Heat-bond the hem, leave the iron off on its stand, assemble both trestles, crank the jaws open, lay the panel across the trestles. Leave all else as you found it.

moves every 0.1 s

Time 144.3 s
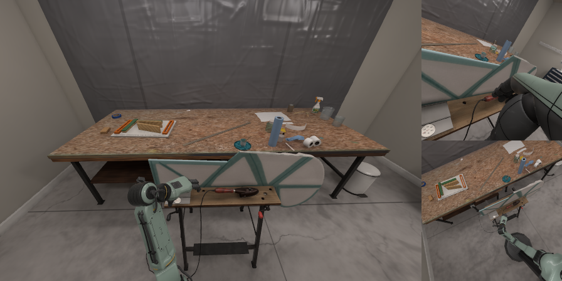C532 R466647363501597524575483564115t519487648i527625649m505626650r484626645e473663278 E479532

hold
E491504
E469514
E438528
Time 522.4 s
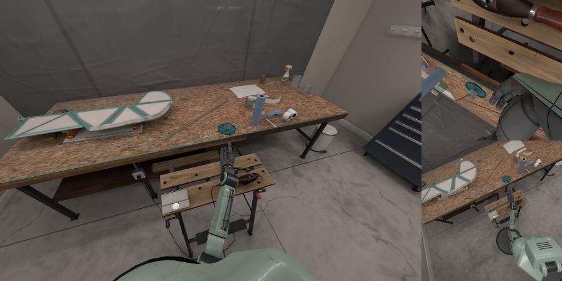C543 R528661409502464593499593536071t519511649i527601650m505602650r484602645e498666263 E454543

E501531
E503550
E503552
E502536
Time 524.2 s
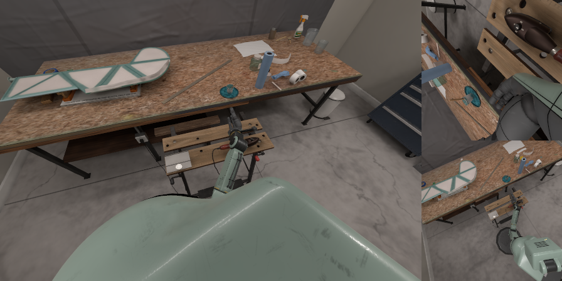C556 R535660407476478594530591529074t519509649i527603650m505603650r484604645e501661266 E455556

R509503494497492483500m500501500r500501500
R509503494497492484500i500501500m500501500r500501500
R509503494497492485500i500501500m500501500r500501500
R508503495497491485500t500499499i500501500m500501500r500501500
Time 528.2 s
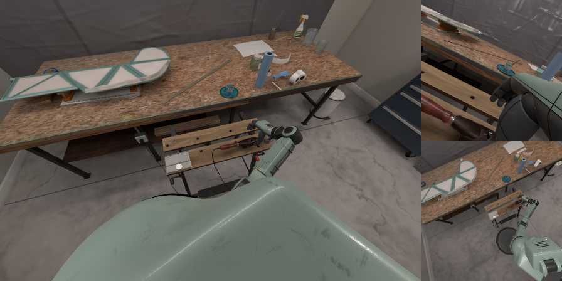C556 R565680380475596512473481594089t519502649i527610650m505610650r484611645e533645285 E455556

R505504493505486490500
R506504493505486491500
R505504494505487491500
R504503495505488492500
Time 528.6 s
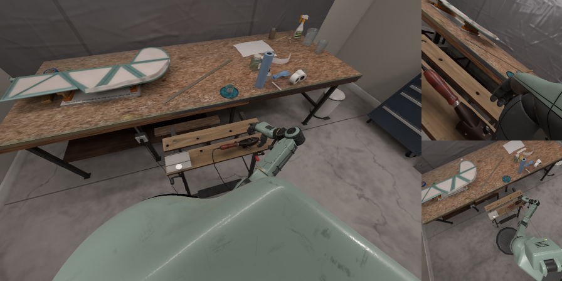C556 R568682378486598516451479585089t519502649i527610650m505610650r484611645e535644285 E455556

R503502496503492495500
R502501498501496498500
R500501499500498499500
hold
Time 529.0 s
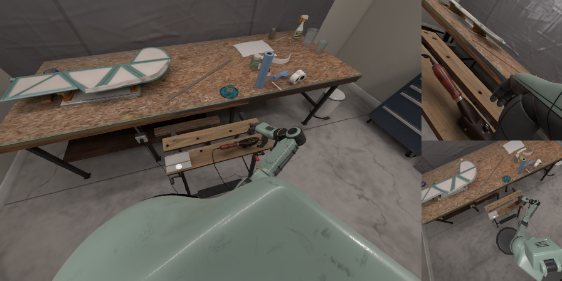C556 R569682377488598517445479581089t519502649i527610650m505610650r484611645e536643285 E455556

hold
hold
R496504500499501500500t500499500i500501500m500501500r500501500
R491508501498502500500i500502500m500502500r500502500
R489510501498502500500t500499500
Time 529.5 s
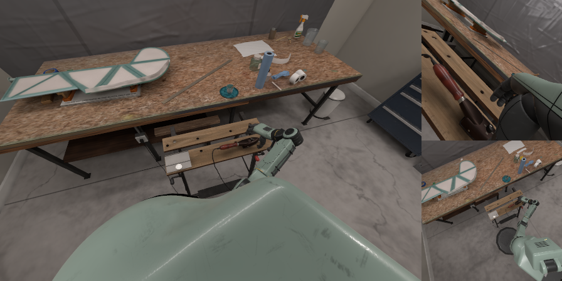C556 R566685377489598515447481583091t519501649i527611650m505612650r483612646e534644285 E455556

R489509501498501500500t500499500
R490510501497501500500t500499500i500501500r500501500
R490511501497501500500t500498500m500501500r500501500
R489510501497501500500i500501500
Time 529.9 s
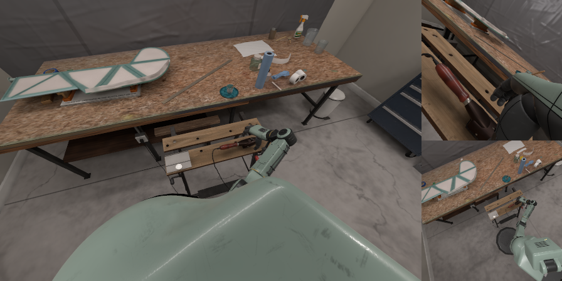C556 R561689377489599511448485584094t519499649i527613650m505613650r483613646e531646285 E455556

R489510501498502500500
R491512502498502500500
R493515502t500501500
R496516502
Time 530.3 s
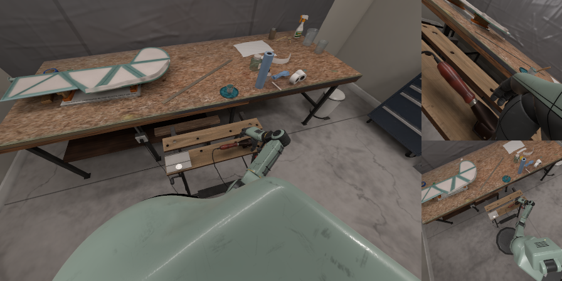C556 R558695378489599509450487585095t519499649i527613650m505613650r483613646e528647284 E455556

R498517503500500500500t500502500i500499500m500499500r500499500
R499517503
R499515502499500499500
R499513501497500498500
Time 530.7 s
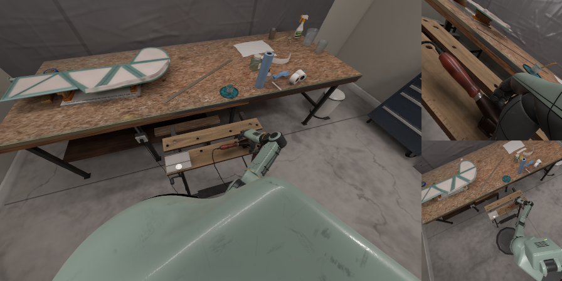C556 R557702379489599507450489586092t519501649i527612650m505612650r483613645e528647285 E455556

R500510501495500497500i500499500m500499500
R499508501495500497500
R499506501496500497500t500502500i500499500m500498500r500498500
R499504501497500498500t500504500i500496500m500496500r500495500
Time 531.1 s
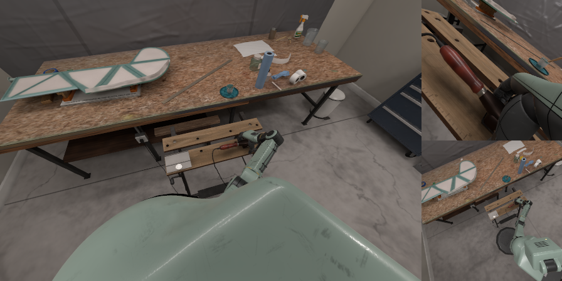C556 R557706379493600500449497586090t519502649i527611650m505611650r483611645e528646288 E455556

R499501502t500506500m500498500r500494500
R499500503t500501500i500499500m500499500r500499500
Rt500503500i500498500m500497500r500498500
R499499502t500505500i500495500m500495500r500495500
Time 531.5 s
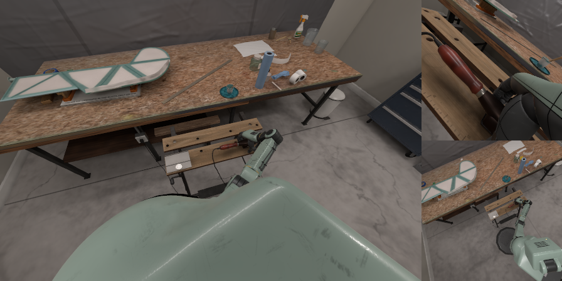C556 R557706380494600499449497586082t519506649i527607650m505607650r484607645e528645289 E455556

R499499502m500495500r500495500
Rt500505500i500495500m500495500r500495500
Rt500504500i500495500m500495500r500495500
R500500500t500504500i500495500m500495500r500495500
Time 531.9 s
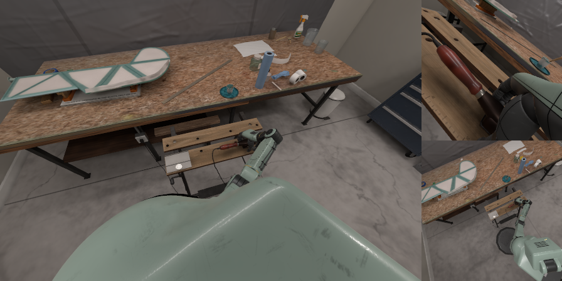C556 R557706381494600499449497586069t519512649i527600650m505601650r484600645e528645289 E455556

Rt500504500i500495500m500499500r500495500
Rt500504500i500495500m500501500r500495500
R500500500t500504500i500495500m500501500r500495500
Rt500504500i500501500r501500500
